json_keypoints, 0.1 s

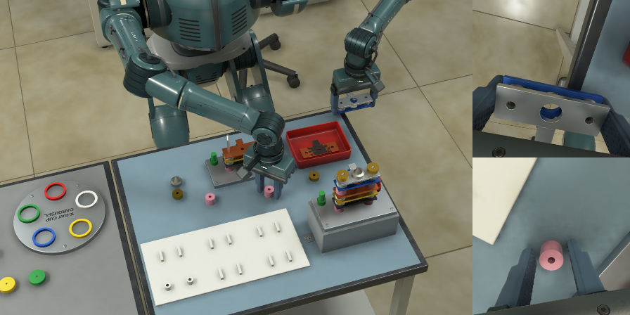R 536 20 16, 0 0 -100, -71 -71 -1, 35. L 333 310 25, 0 0 -100, 1 -100 0, 93. Base. Camera 1688 -330 1454, -66 16 -74, 27 96 -3
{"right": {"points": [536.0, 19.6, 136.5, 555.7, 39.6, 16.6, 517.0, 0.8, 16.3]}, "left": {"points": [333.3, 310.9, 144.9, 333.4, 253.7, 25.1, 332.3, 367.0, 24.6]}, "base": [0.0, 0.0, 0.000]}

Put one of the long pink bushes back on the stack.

{"right": {"points": [536.0, 19.6, 137.4, 549.7, 33.5, 17.5, 523.0, 6.7, 17.3]}, "left": {"points": [333.3, 310.8, 145.5, 333.3, 258.6, 25.7, 332.3, 362.0, 25.3]}}
